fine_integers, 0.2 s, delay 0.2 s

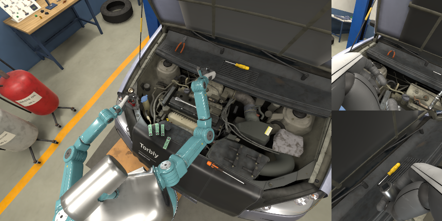R 559 -713 1217, 91 -19 -37, -28 -94 -18, 0, tips 9 53 119, 19 41 120, 6 46 62. L 532 -236 1167, -21 -86 -46, -96 27 -7, 18, tips 18 -24 107, 17 -70 108, 7 -43 74. Base. Camera -35 -241 2006, 46 -13 -88, -38 -92 -7
55897,-71337,121661,25416,-5256,17577,0,869,5267,11852,1870,4121,11999,607,4552,6151,53167,-23597,116721,12752,-17485,8524,1752,1751,-2395,10658,1711,-6970,10781,661,-4324,7404,0,0,0

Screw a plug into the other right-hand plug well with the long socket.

55898,-71291,121659,25615,-5416,17442,38,1472,5356,11944,1771,4610,12214,612,4456,6333,53142,-23566,116742,12746,-17486,8527,1814,1745,-2390,10659,1721,-6928,10776,662,-4380,7333,0,-1,1
